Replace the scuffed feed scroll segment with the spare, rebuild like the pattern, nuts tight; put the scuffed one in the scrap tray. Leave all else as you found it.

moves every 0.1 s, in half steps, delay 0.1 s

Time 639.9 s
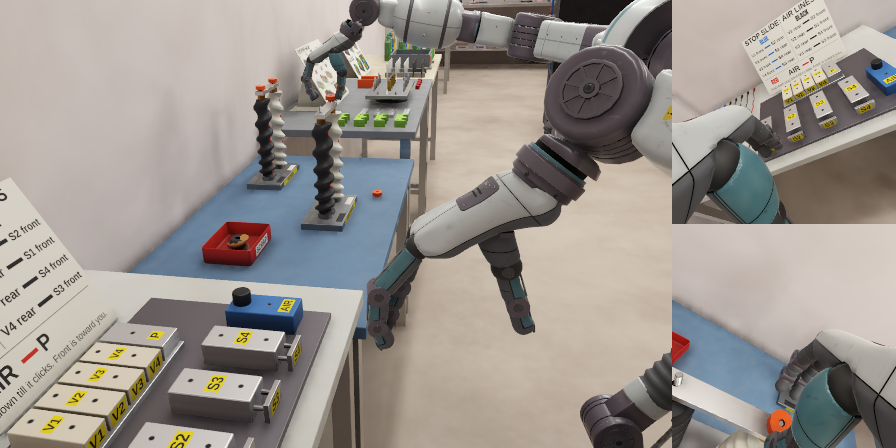C523 R489577664500600500404500528053t520519654i534593655m509594655e623543634 L528583377500600500600500500119t522514652i530370654m506370654e632542291

R452500500t502508499e446506489
R460502525t500509499
R477502544t498510499
R504504549t497505499
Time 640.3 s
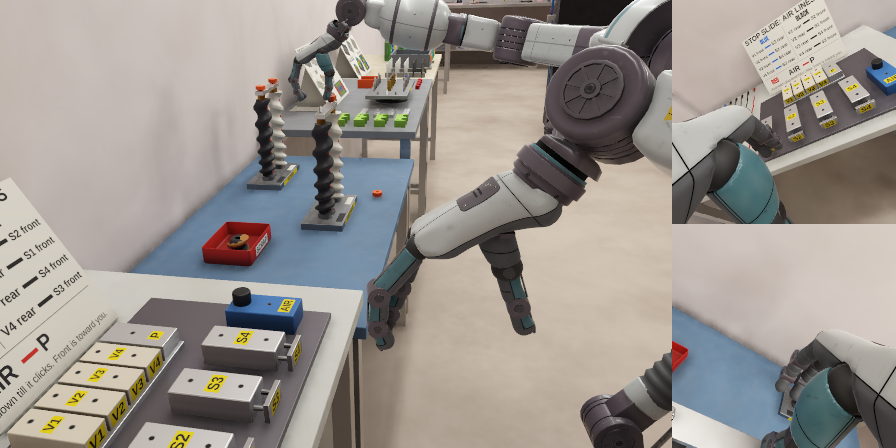C523 R479577664500600500404500529049t526523653i534593655m509594655e612545631 L528583377500600500600500500119t522514652i530370654m506370654e632542291

R528500544t496503499
R544500521t498497500
R549500499t498494501
R538500474t500491502
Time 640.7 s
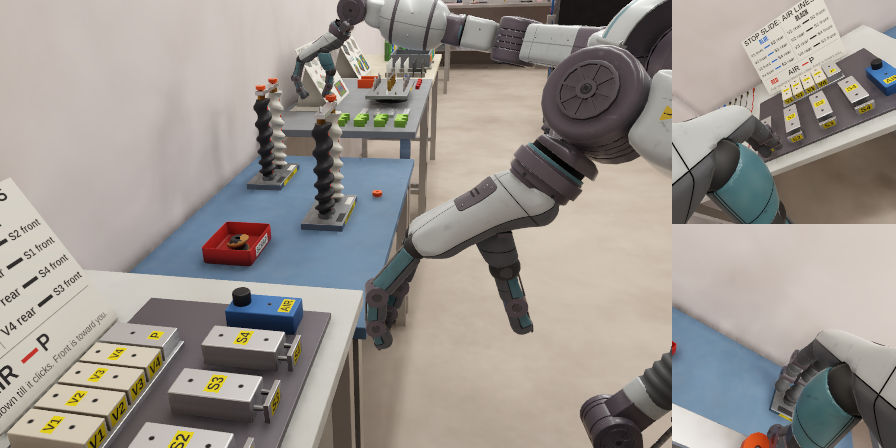C523 R485577672500600500404500529040t519532651i534593655m509594655e618543633 L528583377500600500600500500119t522514652i530370654m506370654e632542291

R523502456t502489502
R497502450t505491501
R473502454t507496501
R455502474t507500500
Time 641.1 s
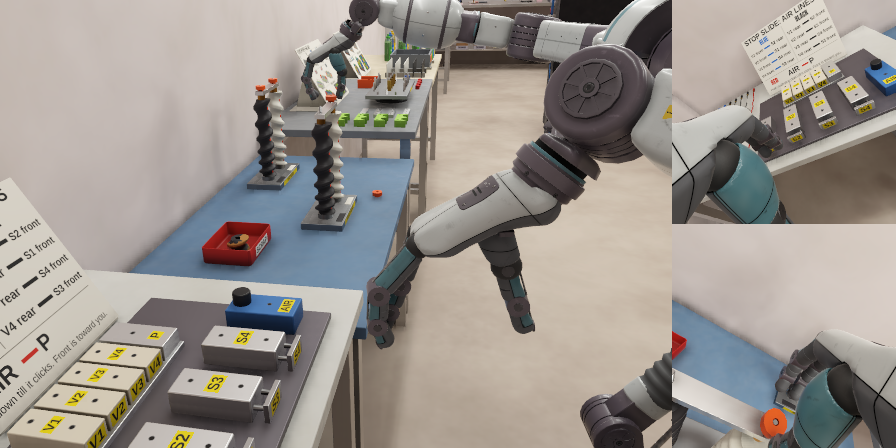C523 R489577665500600501404499528054t517519653i534593655m509594655e623542634 L528583377500600500600500500119t522514652i530370654m506370654e632542291

R448504498t506505500
R459502523t503508500
R476500542t500509500
R503500546t497506499
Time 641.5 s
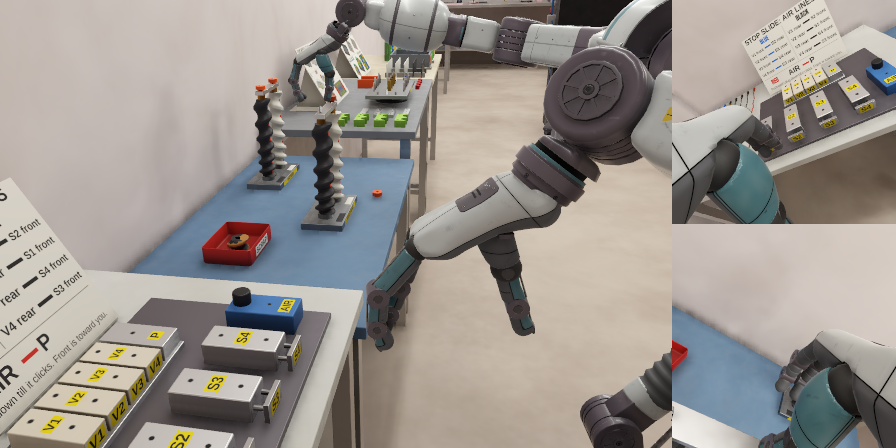C523 R480577663500600500404500528054t527519654i534593655m509594655e614545631 L528583377500600500600500500119t522514652i530370654m506370654e632542291

R528502544t492504499
R544502523t493500499
R551502500t493495501
R543500474t496490501
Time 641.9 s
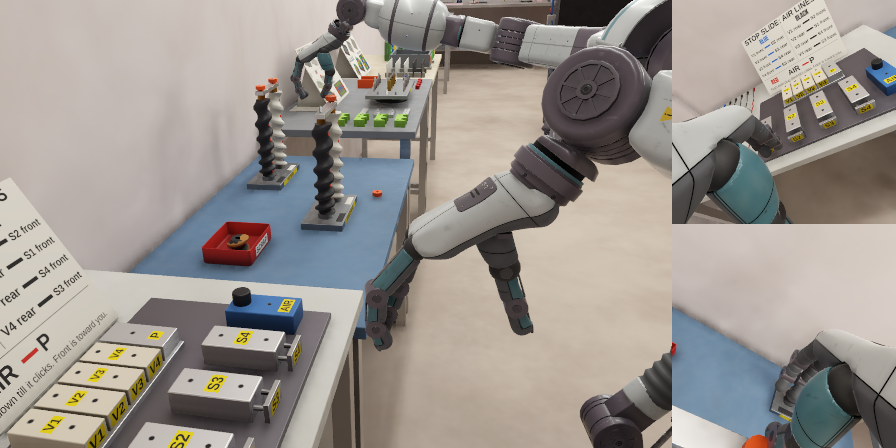C523 R485577671500600500404500529039t520533651i534593655m509594655e618544633 L528583377500600500600500500119t522514652i530370654m506370654e632542291

R526500455t500487502
R497502450t504489501
R473502454t507493501
R455504474t508499501e463506492
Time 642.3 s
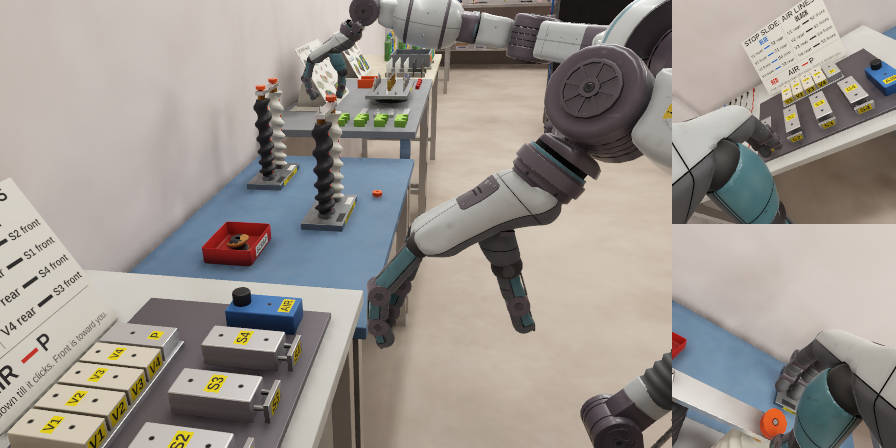C523 R489577664500600501404499528055t516517653i534593655m509594655e622543633 L529583377500600500600500500119t522514652i530370654m506370654e632542291

R448504498t507504501
R459502523t504508500
R478504543t500510500
R502502548t497509499
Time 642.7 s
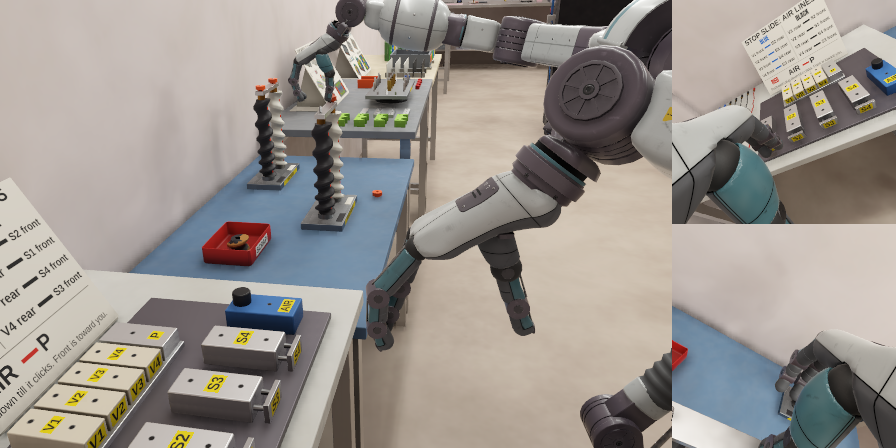C523 R480577664500600500404500529054t528518654i534593655m509594655e612545631 L528583377500600500600500500119t522514652i530370654m506370654e632542291

R528500544t493505500
R544500523t492500500
R553500501t492495500
R543502474t495489501
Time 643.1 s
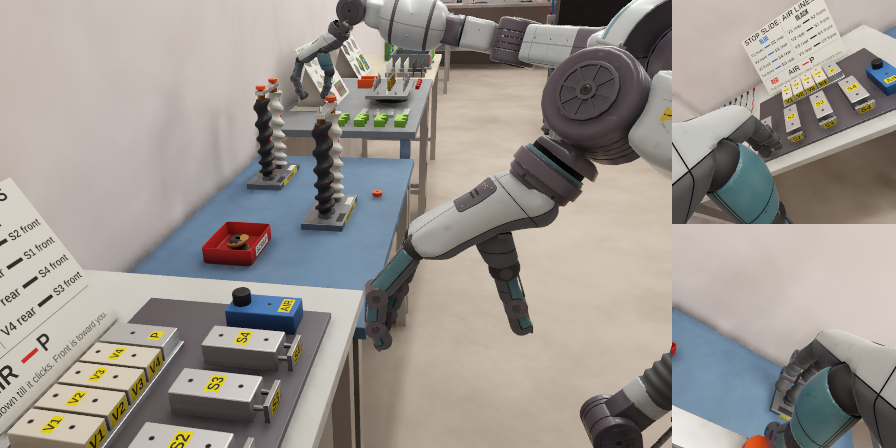C523 R483578671500600500404500529039t523533652i534593655m509594655e615544632 L528583377500600500600500500119t522514652i530370654m506370654e632542291

R526502455t500487501
R497500450t503489501
R473502454t506494501
R455502474t507499501
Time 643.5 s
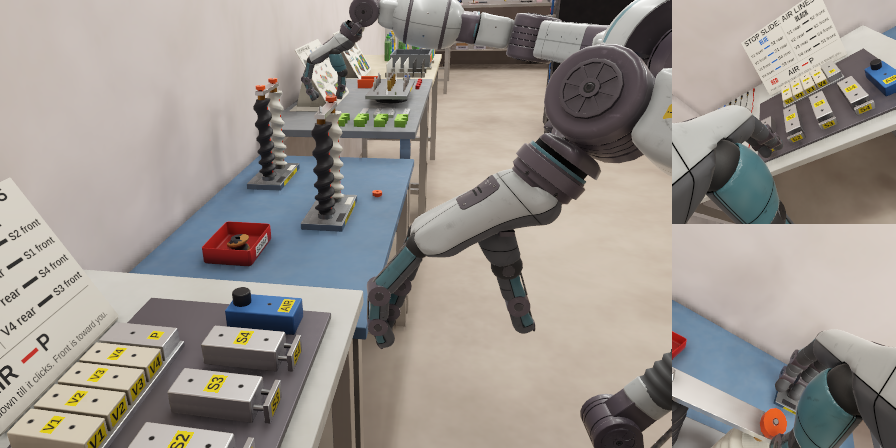C523 R489577664500600501404499528055t515517653i534593655m509593655e622543634 L529583377500600500600500500119t522514652i530370654m506370654e632542291

R450504499t507504501
R459504523t505508500
R476504542t501511499
R502502548t497510499e489492498
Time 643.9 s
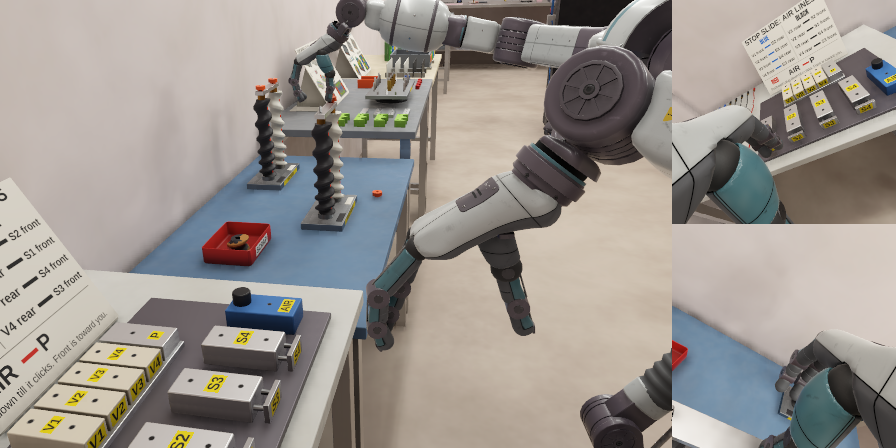C523 R480578663500600500404500528057t526515654i534593655m509594655e614545631 L528583377500600500600500500119t522514652i530370654m506370654e632542291

R528500544t493505499e515488506
R544498523t493500500
R551502500t494495501
R543502474t496490501
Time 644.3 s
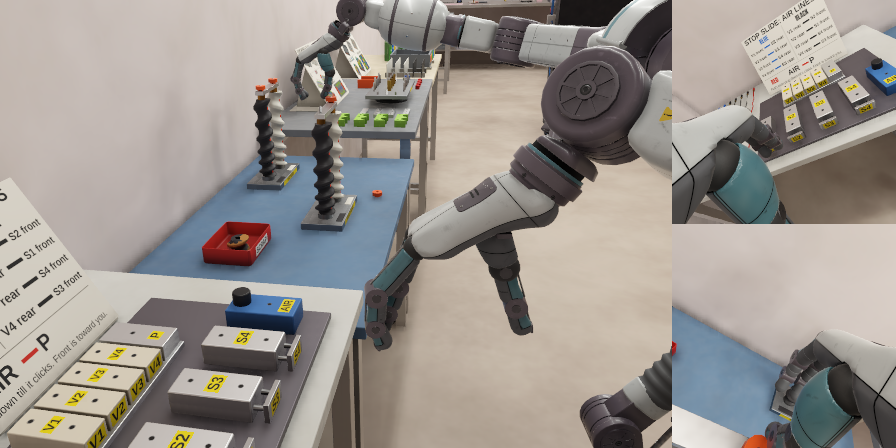C523 R483578671500600500404500529039t523533652i534593655m509594655e615544632 L528583377500600500600500500119t522514652i530370654m506370654e632542291

R526500455t500488502
R497502450t504489501
R473502454t506494501
R455504474t508499501
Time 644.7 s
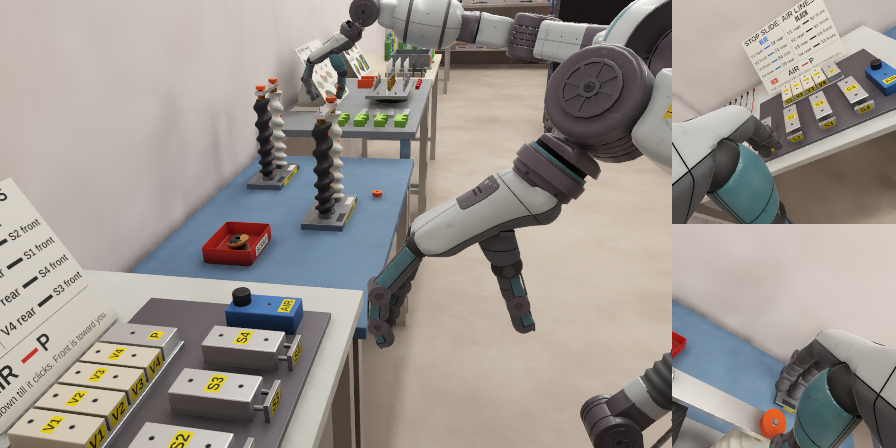C523 R489578664500600501404499528055t516517653i534593655m509593655e622543634 L529583377500600500600500500119t522514652i530370654m506370654e632542291

R448504498t507504501
R459504523t504508500
R476502542t500510499
R503500546t497509499
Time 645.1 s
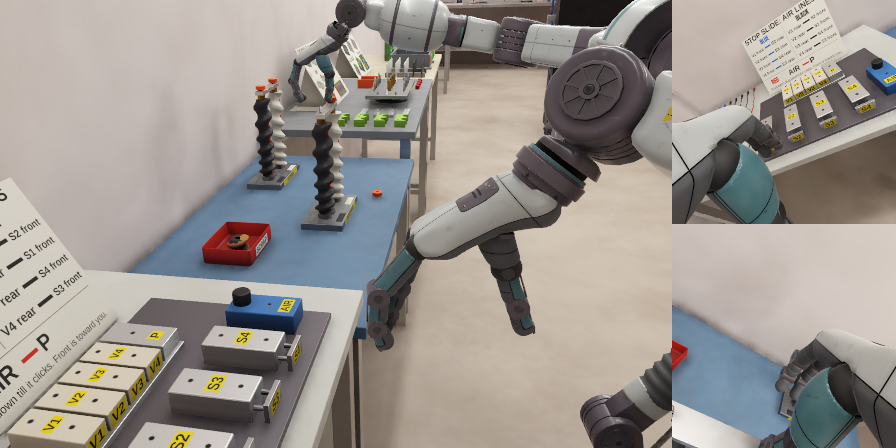C523 R479578664500600500404500529054t528518654i534593655m509594655e612545631 L528583377500600500600500500119t522514652i530370654m506370654e632542291

R528500544t493505499
R544500523t494500500
R552502502t493495501
R544502477t494488502
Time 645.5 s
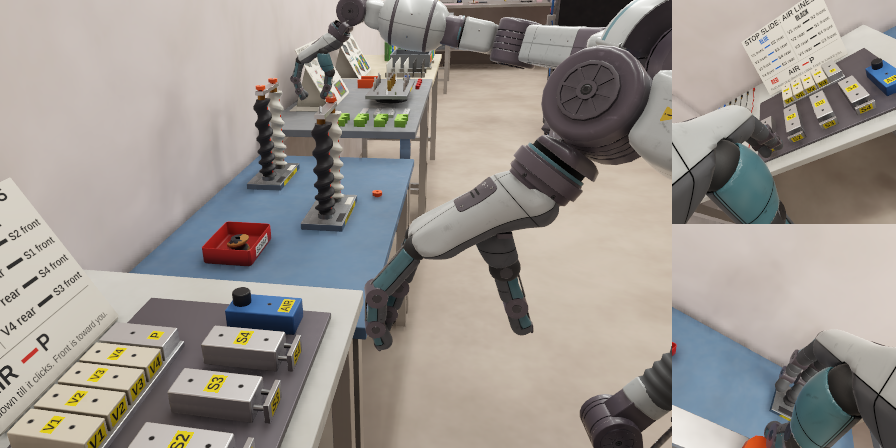C523 R483578671500600500404500529038t525535651i534593655m509594655e615545632 L528583377500600500600500500119t522514652i530370654m506370654e632542291

R528502456t498482503
R502504448t503483502
R476506449t508486502
R474504457t508496501
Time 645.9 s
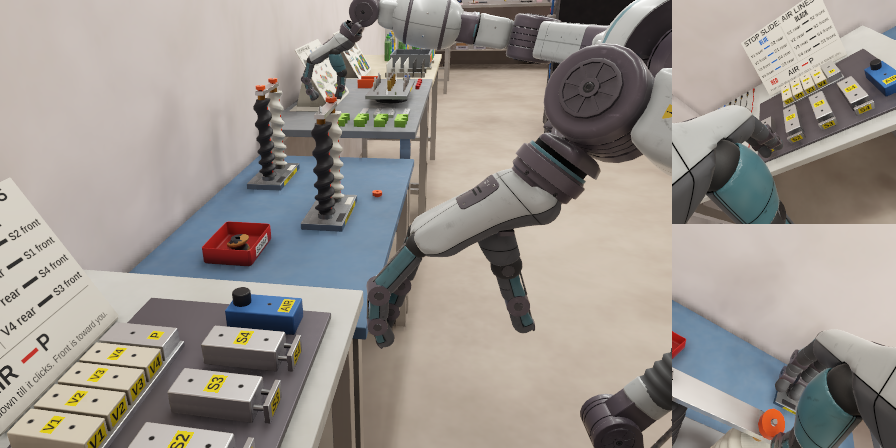C523 R489578664499600501404499528055t516517653i534593655m509593655e622543634 L529583377500600500600500500119t522514652i530370654m506370654e632542291

R491504464498498499500t506501500
R522502483498480499500t502506500
R545500503500458500500t500507499
R541500521499446502500
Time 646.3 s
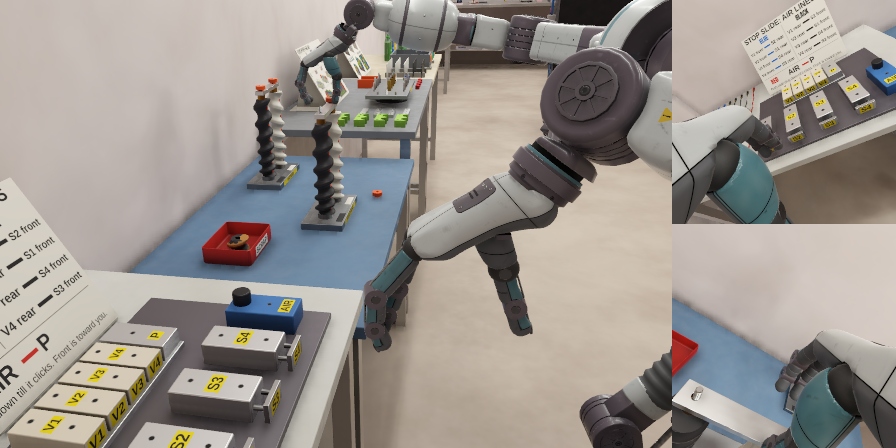C523 R489579658500600501402500519054t523518654i534593655m509593655e625543634 L528583377500600500600500500119t522514652i530370654m506370654e632542291

R521504535497444501500
R505506528498460499500
R497506512498482499500
hold
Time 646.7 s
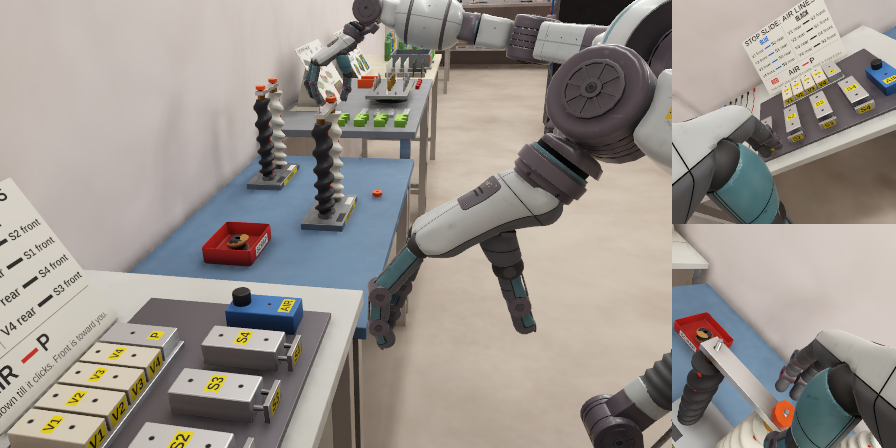C523 R493579664500600501401500488050t522522653i534593655m509593655e623544634 L528583377500600500600500500119t522514652i530370654m506370654e632542291

hold
hold
hold
hold
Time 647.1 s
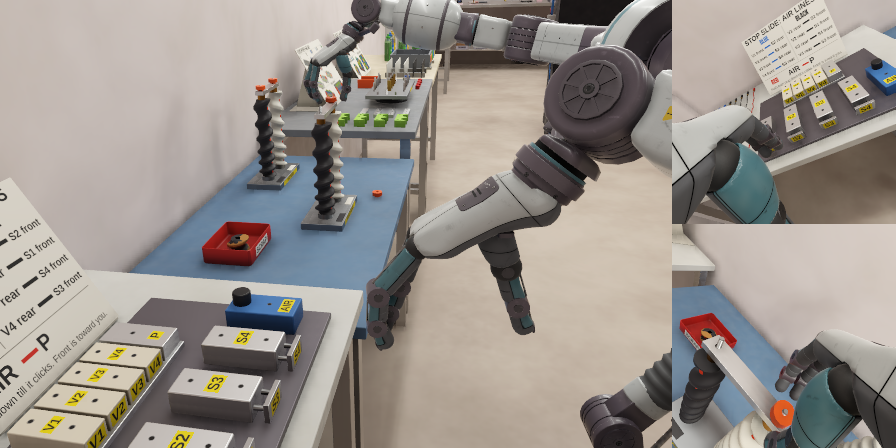C523 R493579664500600500401500486050t522522653i534593655m509593655e622544634 L528583377500600500600500500119t522514652i530370654m506370654e632542291

R499504502
Re499492502
hold
hold
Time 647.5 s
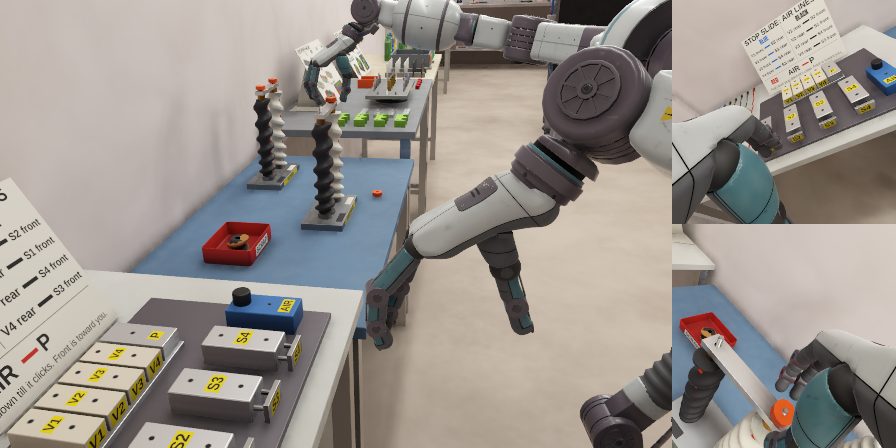C523 R493579664500600500401500486050t522522653i534593655m509593655e622543634 L528583377500600500600500500119t522514652i530370654m506370654e632542291

hold
Rt499502500i499495499m500497500
R500502500t499504500i499493499m500495500
Ri500494500m500495500
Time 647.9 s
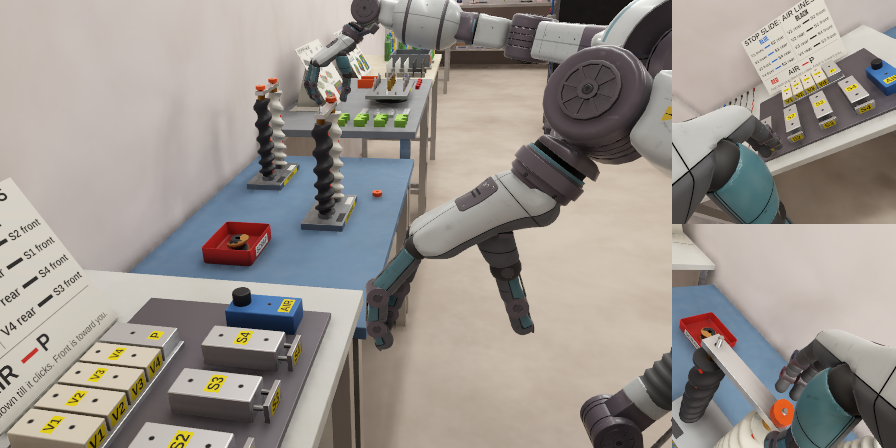C523 R493579664500600500401500486045t521524653i533589654m509591655e622543634 L528583377500600500600500500119t522514652i530370654m506370654e632542291

Rt500504500i500496500m500495500
Rt500504500i500496500m500495500
Rt500504500i500495500m500495500
Rt500504500i500495500m500495500
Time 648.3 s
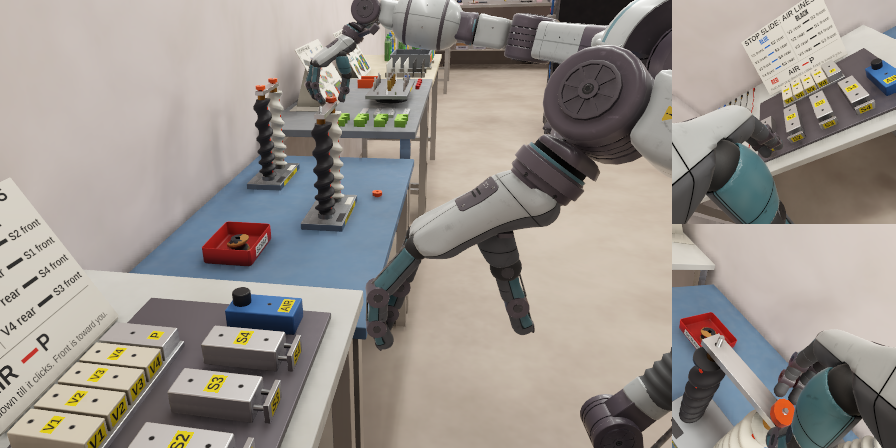C523 R493580664500600500401500486036t521528653i533584654m509585655e623543634 L528583377500600500600500500119t522514652i530370654m506370654e632542291

Rt500504500i500495500m500495500
Rt500504500i500495500m500495500
Rt500504500i500495500m500495500
Rt500499500i500500499m500495500
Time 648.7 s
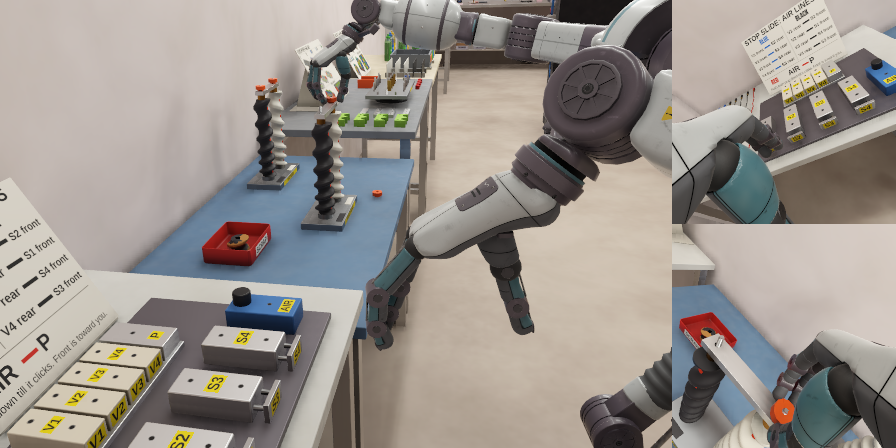C523 R493580664500600500401500486027t521532653i534579655m509579655e623543634 L528583377500600500600500500119t522514652i530370654m506370654e632542291

Rt500499500i500500499m500495500
Rt501509499i499494499m500497499
Rt502527493i498486497m500490495
Rt505542484i497478493m499483491
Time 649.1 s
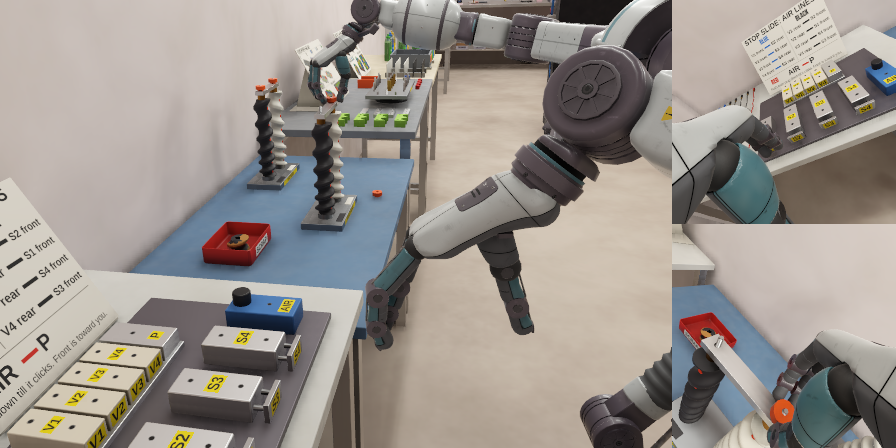C523 R493579664500600500401500486024t521532653i534578655m509576655e622543634 L528583377500600500600500500119t522514652i530370654m506370654e632542291

Rt505546480i497475490m498480489
Ri496473489m498479489
Rm499479490
Rm500481491
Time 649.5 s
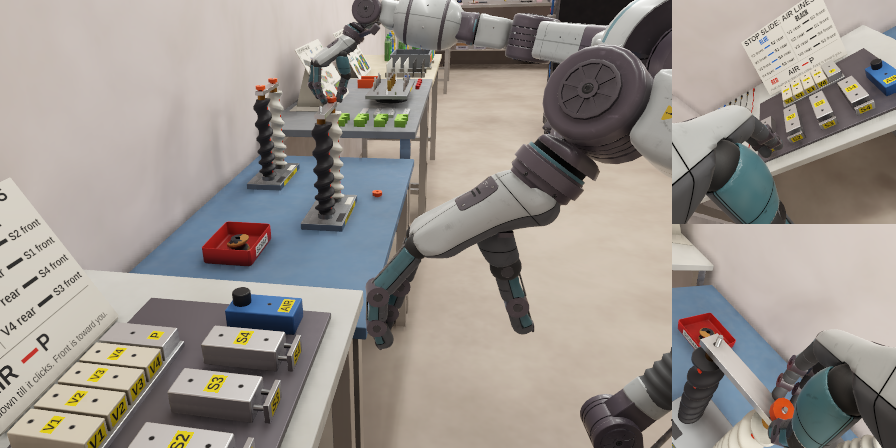C523 R493580664499600500401499487020t522536653i533578655m508575654e623543634 L528583377500600500600500500119t522514652i530370654m506370654e632542291

R499500497501502498500
R499500497501520498500
R499500497501542498500
R497500498501560498500
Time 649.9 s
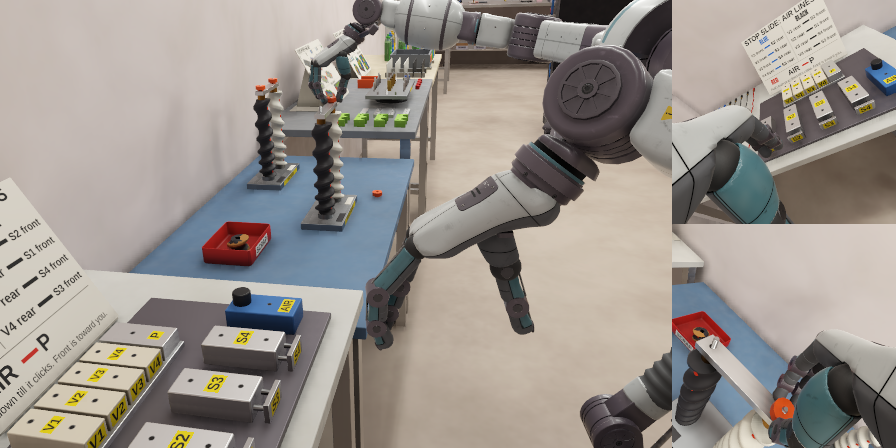C523 R493580664500600500400500501020t521535653i533577655m507575654e626542634 L528583377500600500600500500119t522514652i530370654m506370654e632542291

R497498498500572500500
R498498499500580500500i497477491m500478490
R499498502502584501500
R499498502503586499500t512543482i497481492m499475488
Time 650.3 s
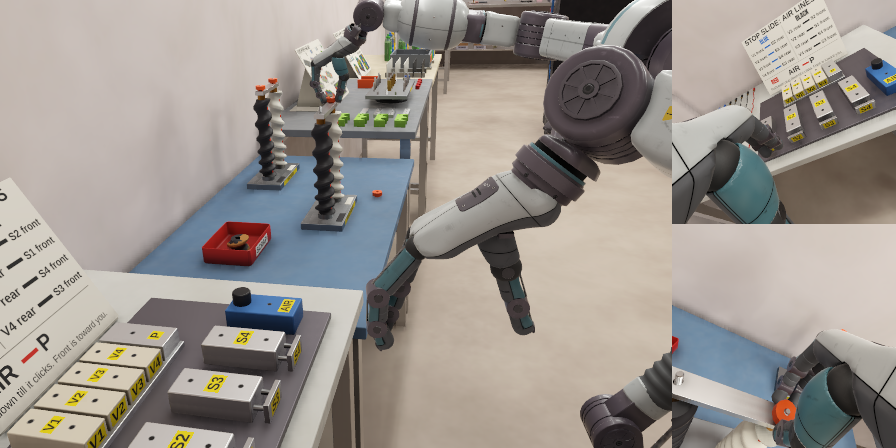C523 R492579663499600500416500554019t515535652i533571654m510579656e628541634 L528583377500600500600500500119t522514652i530370654m506370654e632542291

R501498503501586498500t512542483i497484493
R502498504499580497500t516544482i497484493m496471485
R502498504499570497500t518543482m494469484
R505496503499548497500m492468484e457506491
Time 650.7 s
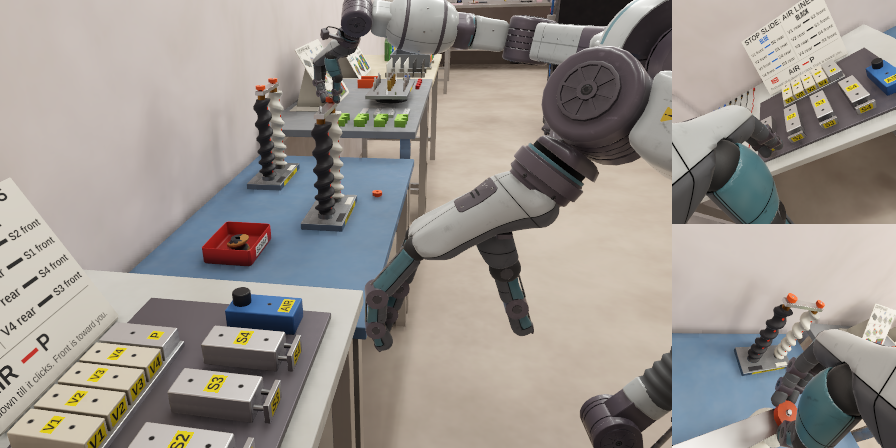C523 R492579663499600500452499587018t511537652i533569653m516582656e621544633 L528583377500600500600500500119t522514652i530370654m506370654e632542291

R507496504499524497500t521543482i497486494m490467483
hold
Rt522543482
Rt518539485i497486494m496471485
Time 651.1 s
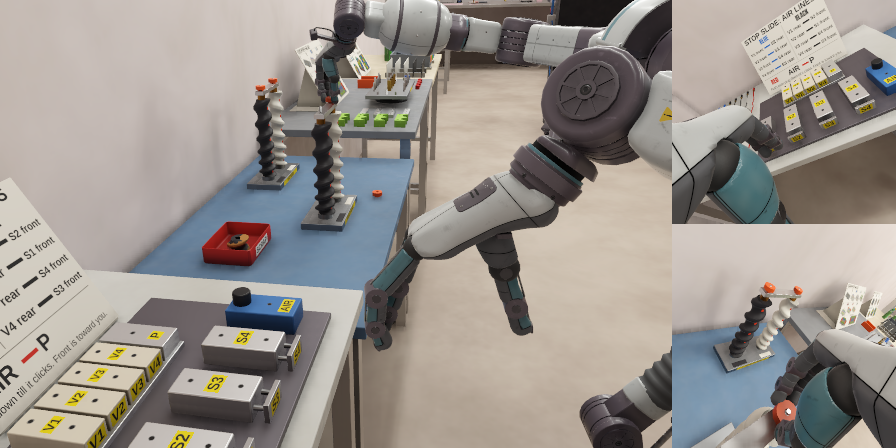C523 R492579664499600501466499594019t515536652i534571654m512582657e616545632 L528583377500600500600500500119t522514652i530370654m506370654e631542291

Rt508519495i498493497m497486494
R503494499t499500500i499499500m498500500
Ri499499500m498501500
Rt499499500i499499500
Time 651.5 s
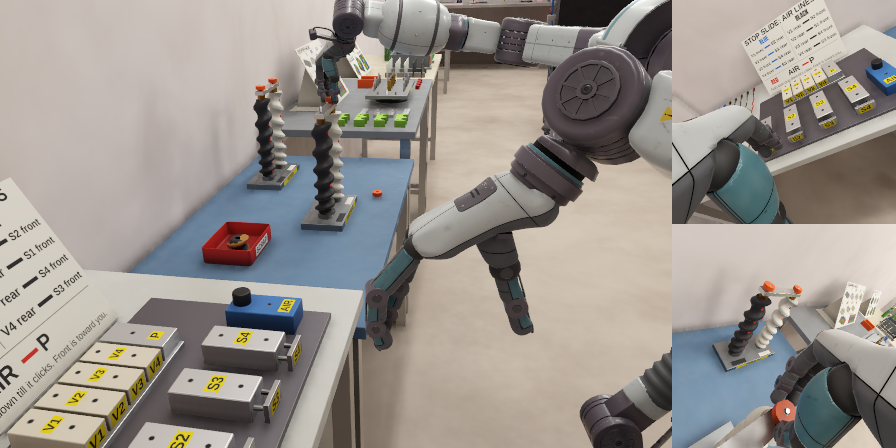C523 R492579664500600501466499594022t514535652i535573654m511582657e616545632 L528583377500600500600500500119t522514652i530370654m506370654e632542291

Ri499500499m500502500
Rt500499499i499501499m500503500
R502482501t501495499i499506499m500505499
R502460501t505492500i500512499m499505498
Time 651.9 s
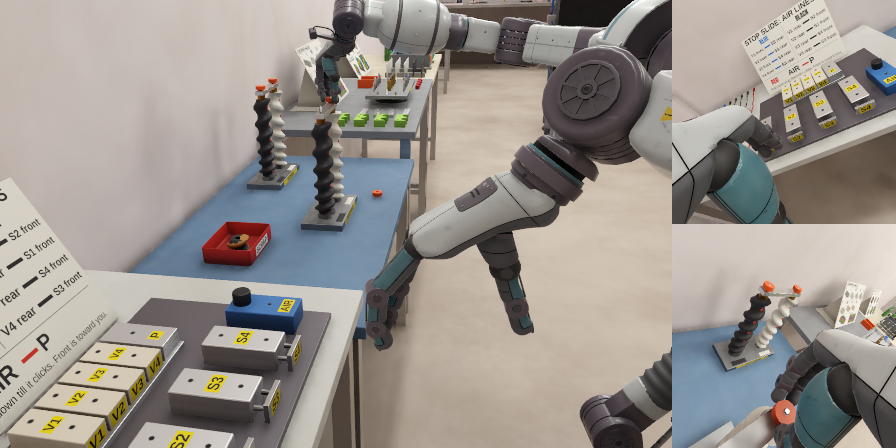C523 R493578664500600500467500594028t514533652i534577654m511586657e616545632 L528583377500600500600500500119t522514652i530370654m506370654e632542291

R504446500t506491501i499516499m498506498
R506448501500496500500t505491502i499514501m498507499
R519468511500490500500t503494501i499509501
R540496523498482499500
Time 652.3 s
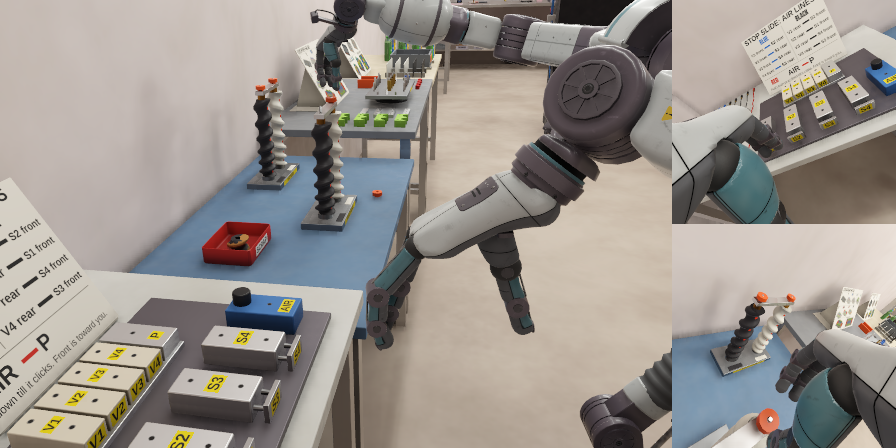C523 R494568664499600500465499594049t520523653i533592654m509593655e615543632 L528583377500600500600500500119t522514652i530370654m506370654e631542291

R558532531498472499500t501499500
R562562533500464500500t501500500
R553588528500460500500
R539602520497462501500
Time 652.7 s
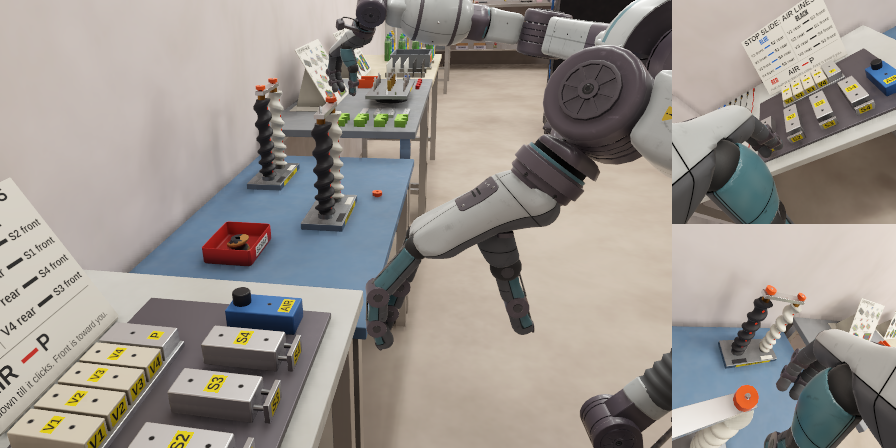C523 R506579672501600501443499582052t521521653i533594654m509594655e635539635 L528583377500600500600500500119t522514652i530370654m506370654e632542291

R532608516497464501500
R530608515497464501500
R532608516498464503500
R534608517498464503500
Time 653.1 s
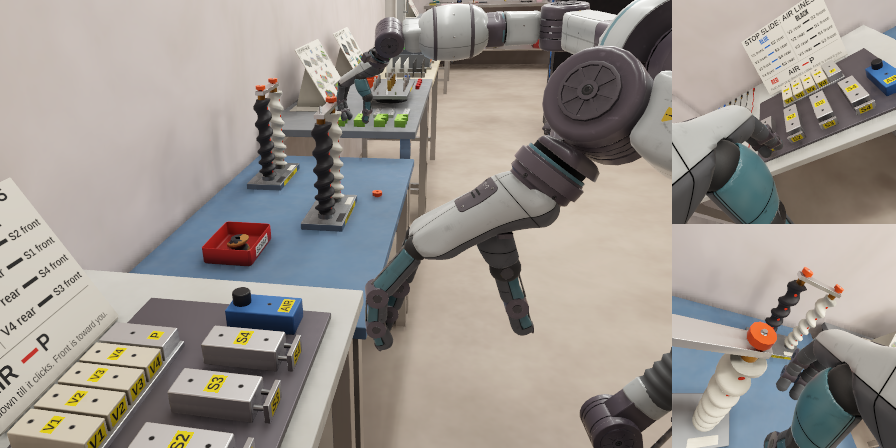C523 R512601675501600501423500564052t521521653i533594654m509594655e645535636 L528583377500600500600500500119t522514652i530370654m506370654e632542291

R534608517499464502500
R532608516497464501500
R531608518497464501500
R531608518499464502500
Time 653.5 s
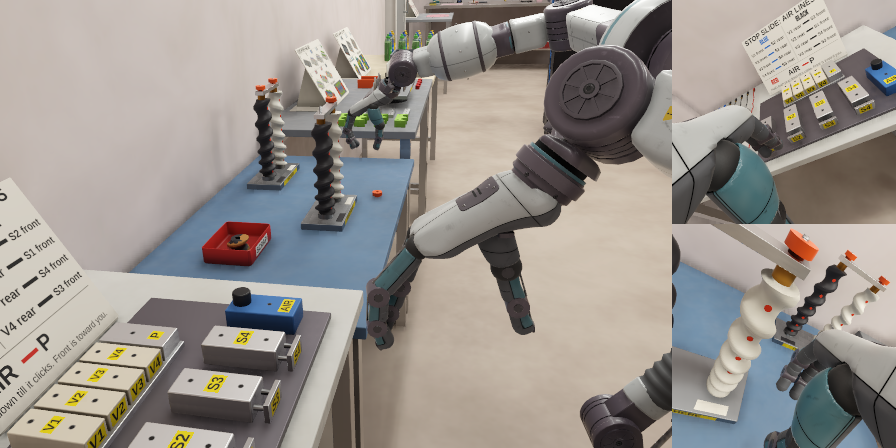C523 R518621678501600500410501544052t521521653i533594654m509594655e647535636 L528583377500600500600500500119t522514652i530370654m506370654e632542291

R531606518499464502500
R529600517499466502500
R524584514499472502500
R519566511500478500500
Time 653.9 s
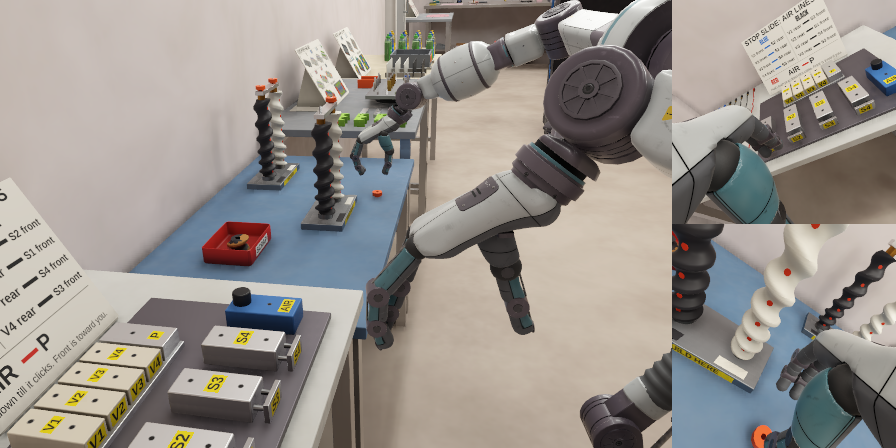C523 R525644682500600500402500518052t521521653i533594654m509594655e642540636 L528583377500600500600500500119t522514652i530370654m506370654e632542291

R510540506500486500500
R505516503
hold
hold
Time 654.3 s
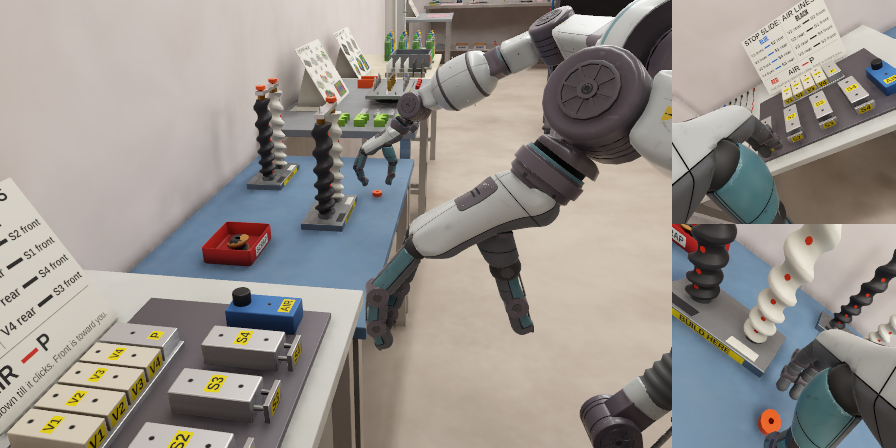C523 R526649683500600500401500512052t521521653i533594654m509594655e640542636 L528583377500600500600500500119t522514652i530370654m506370654e632542291

hold
hold
R501520498
R501538498
R501546498
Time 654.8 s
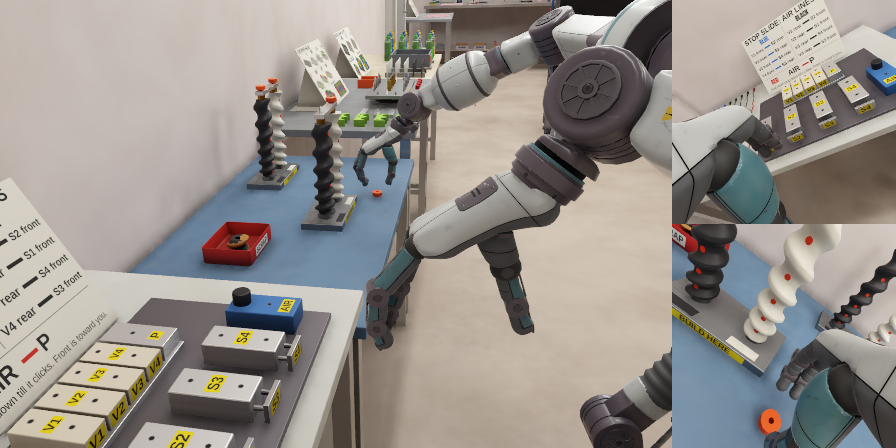C523 R526652682500600500401500512052t521521653i533594654m509594655e639543636 L528583377500600500600500500119t522514652i530370654m506370654e632542291

R500538500
R502522501
hold
hold
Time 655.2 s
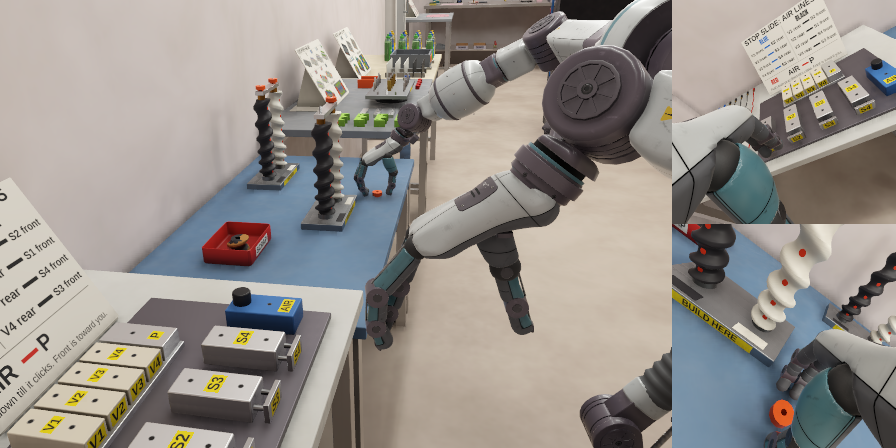C523 R526658682500600500401500512052t521522653i533594654m509594655e637546635 L528583377500600500600500500119t522514652i530370654m506370654e632542291

hold
hold
hold
R499502502t500504500i500497500m500496499
Rt500505500i500496500m500494499
